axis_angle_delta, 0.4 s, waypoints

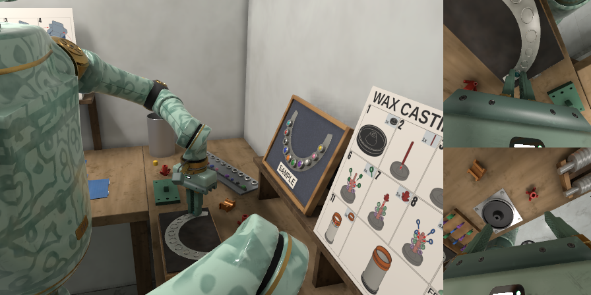R 456 -342 962, 0 0 -100, -8 -100 0, 110. L 361 209 873, -1 -1 -100, -80 59 0, 11. Base. Camera 417 -593 1394, 2 92 -39, 100 -1 1

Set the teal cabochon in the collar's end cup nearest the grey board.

right position: 0.0 0.0 0.0
left position: 0.0 0.0 0.0; gripper: 2.6
base: 0.0 0.0 -0.1
